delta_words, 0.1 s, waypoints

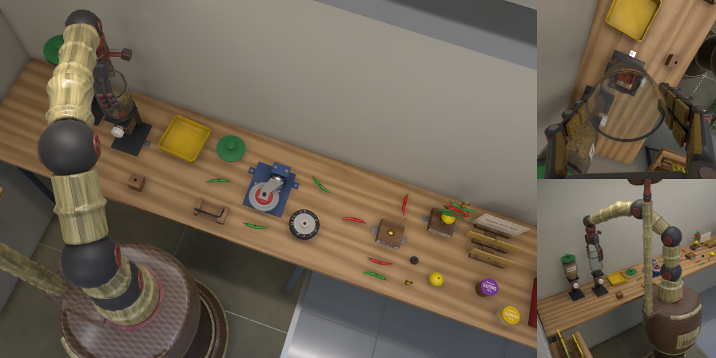R -385 1282 799, 1 100 0, 11 0 -99, 98. Base. Camera 1604, 6 92 38, 100 -6 0

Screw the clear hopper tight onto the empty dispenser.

R left 1 down 1 away 1 cw 15 close 5 B500500500
